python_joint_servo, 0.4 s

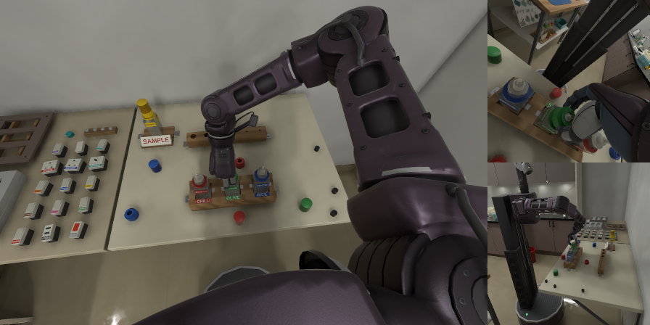R joints 98 26 -127 98 122 -61 -109, 403 -79 142, 20 -6 -98, -94 29 -21, 31, tips 12 17 104, 20 60 105, 5 60 105, -8 34 51, -17 33 46. Torso joints 768. Base. Head -19 58. Camera 117 -23 655, 51 -17 -84, -32 -95 0
arm.servo_j([1.706, 0.452, -2.212, 1.715, 2.122, -1.069, -1.902])
arm.gripper.move(0.031)
arm.move_thumb(0.012, 0.017, 0.104)
arm.move_index(0.020, 0.060, 0.105)
arm.move_middle(0.005, 0.060, 0.105)
arm.move_ring(-0.008, 0.034, 0.051)
arm.move_little(-0.017, 0.033, 0.046)
torso.move(0.768)
base.move(0.000, 0.000, 0.000)
head.move(-0.325, 1.004)

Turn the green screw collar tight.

arm.servo_j([1.695, 0.629, -2.224, 1.869, 1.916, -0.673, -0.932])
arm.gripper.move(0.016)
arm.move_thumb(0.014, 0.031, 0.101)
arm.move_index(0.019, 0.053, 0.104)
arm.move_middle(0.005, 0.054, 0.103)
arm.move_ring(-0.009, 0.034, 0.049)
arm.move_little(-0.017, 0.033, 0.044)
torso.move(0.775)
head.move(-0.323, 1.005)
